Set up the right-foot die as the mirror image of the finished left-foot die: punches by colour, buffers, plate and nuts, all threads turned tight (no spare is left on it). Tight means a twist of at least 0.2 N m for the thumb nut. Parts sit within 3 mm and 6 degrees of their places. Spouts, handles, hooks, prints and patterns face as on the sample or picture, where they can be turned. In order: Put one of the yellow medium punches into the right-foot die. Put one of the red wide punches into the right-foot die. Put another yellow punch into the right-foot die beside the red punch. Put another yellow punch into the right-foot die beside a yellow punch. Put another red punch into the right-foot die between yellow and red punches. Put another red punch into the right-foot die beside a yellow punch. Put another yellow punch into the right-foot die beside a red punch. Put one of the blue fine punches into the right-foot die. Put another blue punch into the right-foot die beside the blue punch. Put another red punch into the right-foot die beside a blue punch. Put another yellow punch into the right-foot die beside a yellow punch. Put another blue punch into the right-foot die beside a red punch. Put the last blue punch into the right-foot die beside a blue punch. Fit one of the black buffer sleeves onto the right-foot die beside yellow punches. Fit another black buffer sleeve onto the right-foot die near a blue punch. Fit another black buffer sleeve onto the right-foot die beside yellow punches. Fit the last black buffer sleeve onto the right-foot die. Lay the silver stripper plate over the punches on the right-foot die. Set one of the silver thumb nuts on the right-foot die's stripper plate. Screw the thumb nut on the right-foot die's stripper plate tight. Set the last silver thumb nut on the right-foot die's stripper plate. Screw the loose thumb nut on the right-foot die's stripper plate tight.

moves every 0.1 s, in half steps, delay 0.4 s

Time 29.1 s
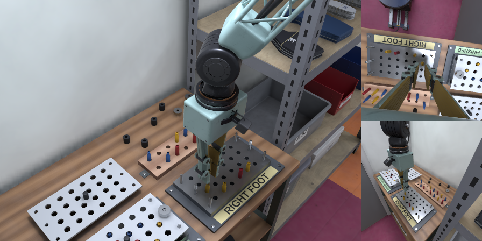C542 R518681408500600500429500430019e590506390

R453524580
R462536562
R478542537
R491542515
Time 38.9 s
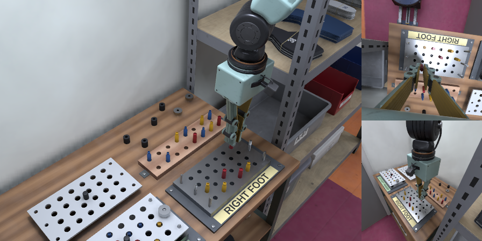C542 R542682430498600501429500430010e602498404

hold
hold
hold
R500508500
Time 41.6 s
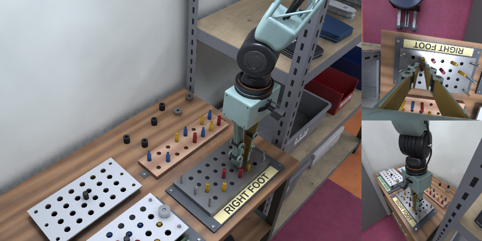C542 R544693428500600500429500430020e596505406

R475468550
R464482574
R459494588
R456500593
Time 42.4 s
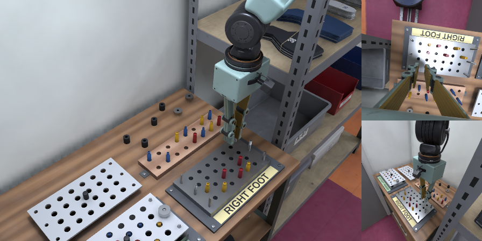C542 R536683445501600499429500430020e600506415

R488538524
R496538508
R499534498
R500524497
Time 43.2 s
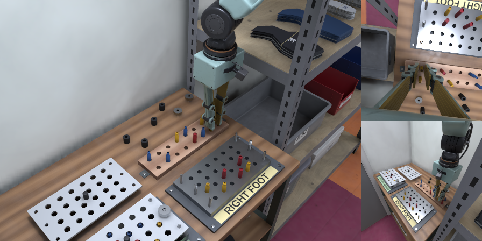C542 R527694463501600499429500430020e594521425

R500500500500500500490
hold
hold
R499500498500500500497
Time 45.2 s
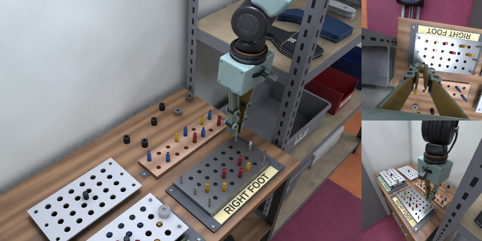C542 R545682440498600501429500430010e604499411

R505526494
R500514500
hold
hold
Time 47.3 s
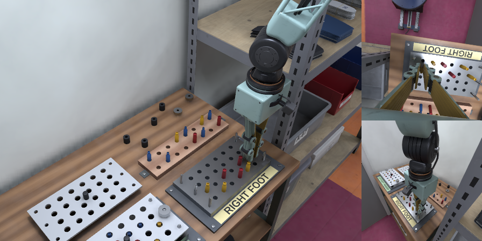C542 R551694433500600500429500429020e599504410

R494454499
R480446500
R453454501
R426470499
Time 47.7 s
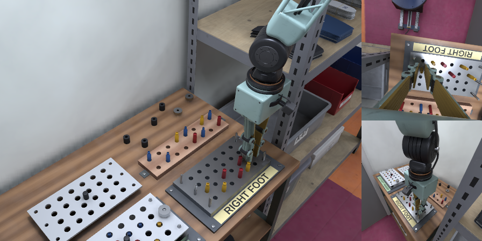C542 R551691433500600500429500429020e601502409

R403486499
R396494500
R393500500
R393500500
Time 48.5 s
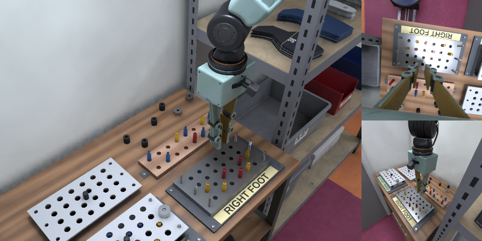C542 R523680432502600500429501429020e593509404

R394506501
R400514499
R423534499
R449550499
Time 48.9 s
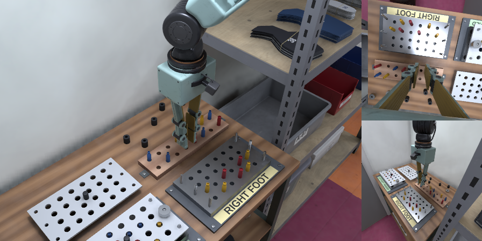C542 R500680432502600500429501429020e583522402

R473554501
R490548500
R500538500
R501528502
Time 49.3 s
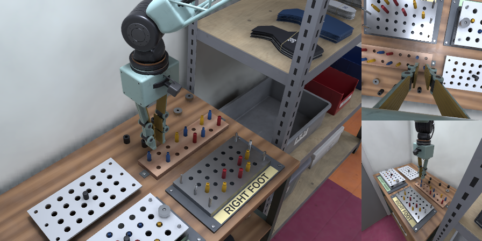C542 R482684432502600500429502429020e574538402

R501516502
hold
R500500500
hold
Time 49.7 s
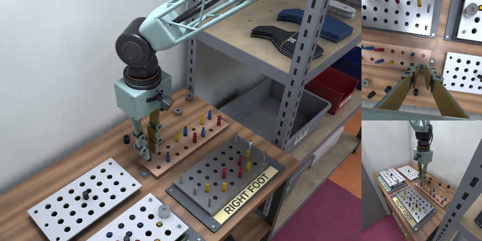C542 R479693432501600500429501429020e572543402

R500502500500500500489
R500500500
hold
hold
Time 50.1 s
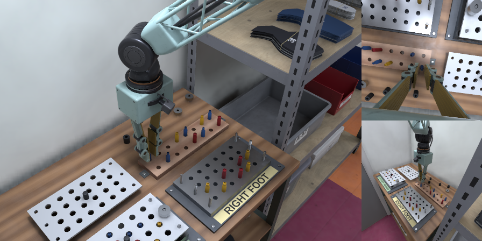C542 R479694432500600500429500429020e572543402

hold
R500500500500500500497
R500498500
R500484500
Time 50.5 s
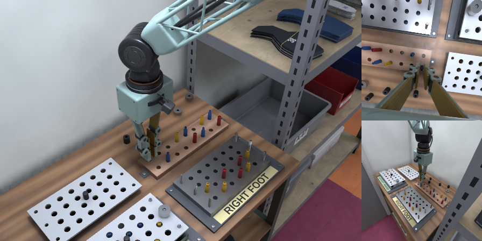C542 R479694432500600500429500429011e572543402

R502468499
R509450495
R523444490
R553450477
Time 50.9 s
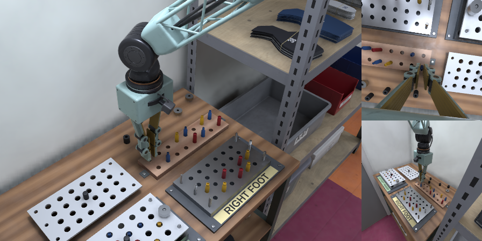C542 R479694432500600500429500429010e572542402

R581466467
R598480459
R604486457
R604492457
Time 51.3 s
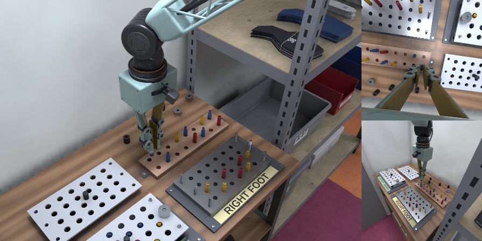C542 R485683430499600500429500429010e578530400

R601496457
R584512465
R563528474
R536540485
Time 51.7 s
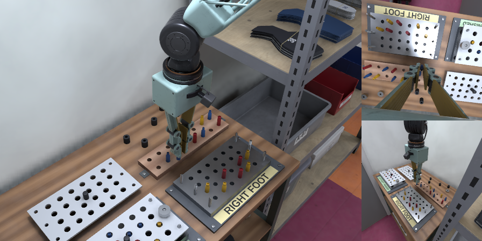C542 R506680421498600501429499429010e588512396

R513538495
R500522500
R498508501
hold
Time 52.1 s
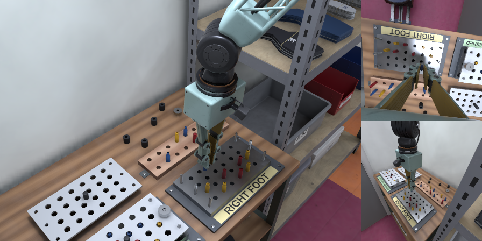C542 R520684415498600501429499429010e591507394

hold
R502508499
R502516499
R500522500
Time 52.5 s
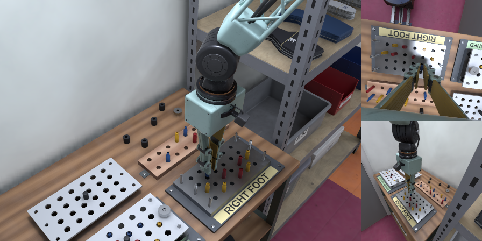C542 R520687415500600500429500429010e589509394

R500522500
R500520500
R500518500
R500510500
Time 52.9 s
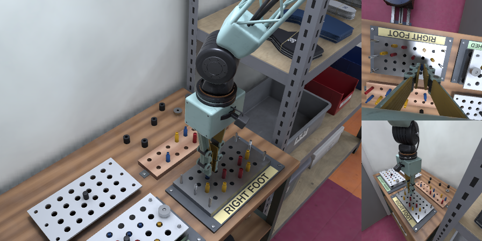C542 R521690415500600500429500429010e588511395

hold
hold
R500500500500500500509
hold
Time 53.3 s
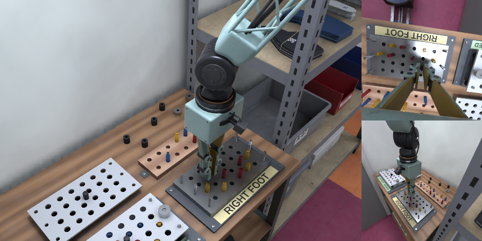C542 R521694415500600500429500429010e587513395

hold
hold
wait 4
R500492500
R500478500
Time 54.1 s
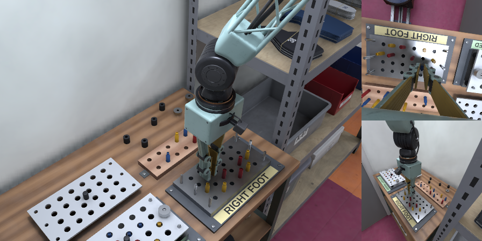C542 R521694415500600500429500429020e587513395

R497464502
R488458507
R466462521
R440474537
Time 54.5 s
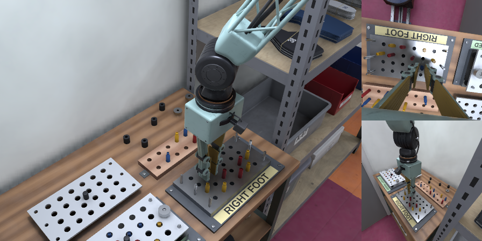C542 R521690415500600500429500429020e587512395

R419490548
R408500554
R414510552
R428522544
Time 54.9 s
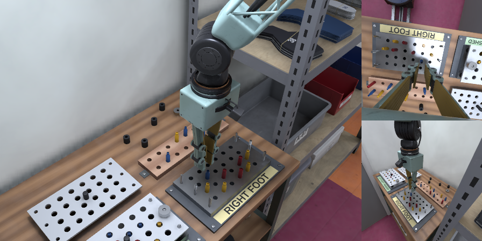C542 R514683420500600500429500429020e588511396

R449536529
R474542515
R492540506
R500534500
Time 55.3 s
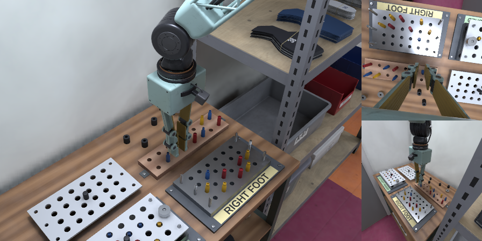C542 R496685430502600499429501429020e581525401

R502524499
hold
R500502500
hold
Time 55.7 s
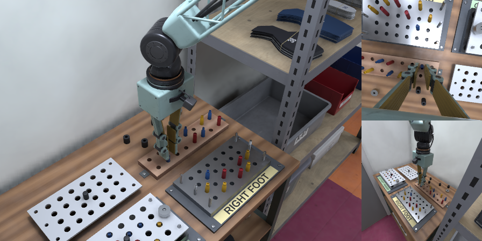C542 R493694432501600500429500429020e577532403

hold
R499502498500500500490
R499500498
hold
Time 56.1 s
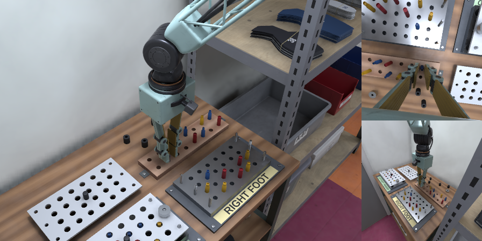C542 R493694432500600500429500429020e577532403

hold
R500492500500500500497
R500478500
R506460498
R518450494
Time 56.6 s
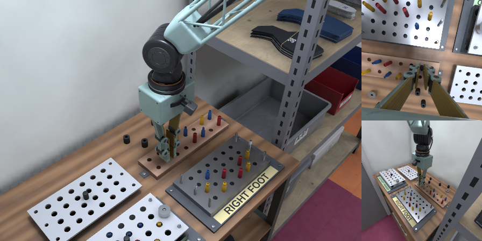C542 R493694432500600500429500429011e577533403

R545454486
R577466475
R599478471
R607484468
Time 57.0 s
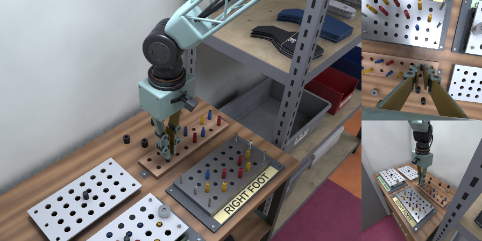C542 R494687431500600500429500429010e580527402

R601496470
R586510474
R559524482
R528532491
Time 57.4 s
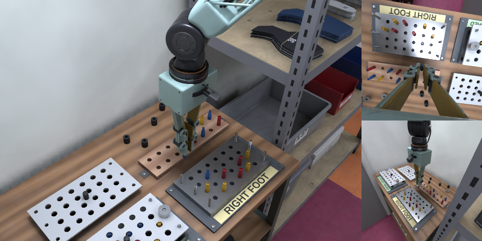C542 R510682426498600501429499429010e590510399

R508526497
R502514499
hold
R500500500
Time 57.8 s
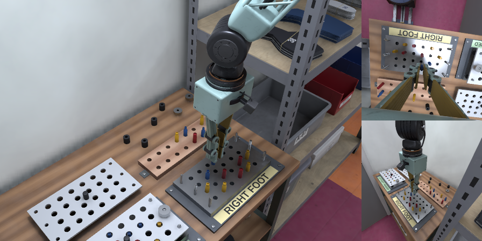C542 R527686421499600501429499429010e593506398

hold
R500504500
R500510500
R498518501
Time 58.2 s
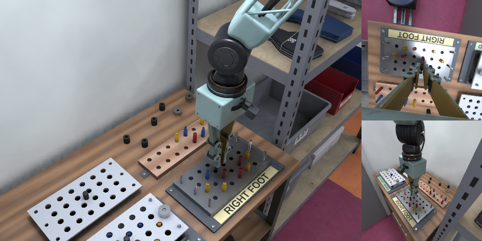C542 R527687421500600500429500429010e592507398

R498522501
R500522500
R500520500
R500514500
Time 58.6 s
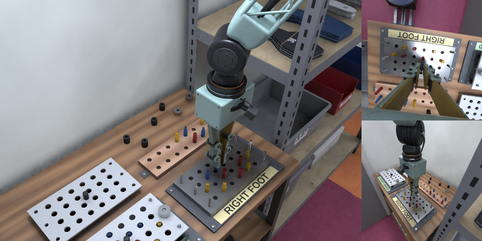C542 R527689421500600500429500429010e591509399

hold
hold
R500502500501500502509
hold
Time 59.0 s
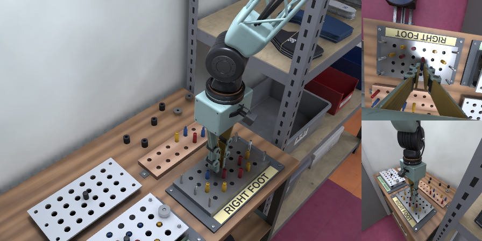C542 R526693421500600500429500429010e589511400

R500500500500500500500
hold
R500498500
R500486500
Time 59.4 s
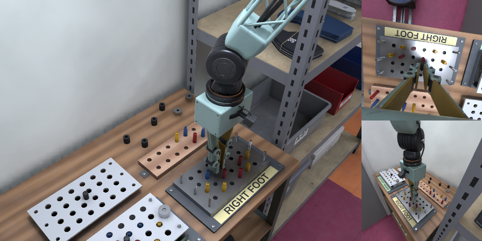C542 R527694421500600500429500429010e589511399

R498470501
R495458509
R488456524
R477468551
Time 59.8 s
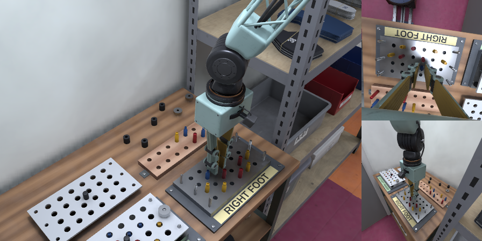C542 R526693421500600500429500429020e590511399

R465482578
R455496596
R457504597
R461514586
